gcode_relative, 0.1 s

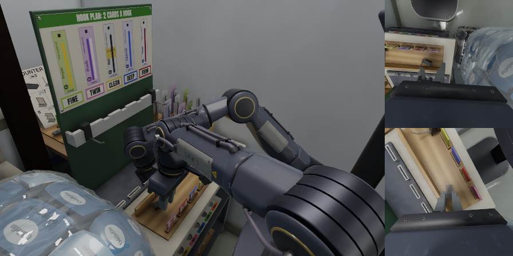R 470 53 113, -15 -31 -94, -91 42 0, 14. L 360 171 221, 9 0 -100, -1 100 0, 17. Base. Camera 124 518 721, 39 -75 -54, -86 -50 8

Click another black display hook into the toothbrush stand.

T1 G91 G1 X-0.4 Y-1.6 Z-3.8
